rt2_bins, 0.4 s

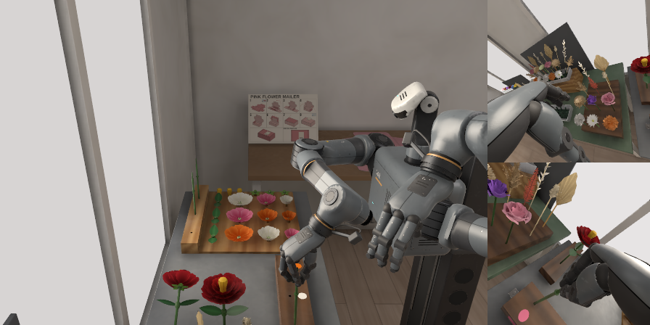R 438 288 227, 0 0 -100, 97 23 0, 0, tips 17 38 124, 24 48 124, 6 53 124, -13 41 61. L 299 478 472, 0 0 -100, -82 -58 -1, 96, tips 17 13 122, 29 -106 123, 6 -107 125, -18 -107 121. Base. Camera 594 1067 910, -3 -91 -42, -100 4 -1

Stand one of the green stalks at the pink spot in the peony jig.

0 128 129 110 128 128 128 254 128 128 128 128 128 128 128 128 128 128 128 128 128 128 128 128 128 128 0 128 128 128 128 128 128 128 128 128 128 128 128 128 128 128
